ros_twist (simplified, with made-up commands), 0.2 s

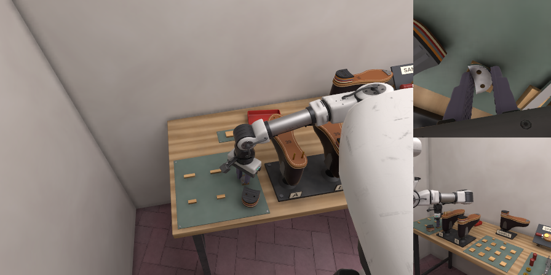R 571 282 22, 1 0 -100, 60 80 1, 23. Base. Camera 27 314 814, 69 11 -72, 7 -99 -9

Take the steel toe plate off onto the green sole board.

twist: {linear: {x: 0.000, y: 0.000, z: 0.000}, angular: {x: 0.00, y: 0.00, z: 0.00}}
gripper: {position: 0.038}
cmd_vel: {linear: {x: 0.000, y: 0.000}, angular: {z: 0.00}}
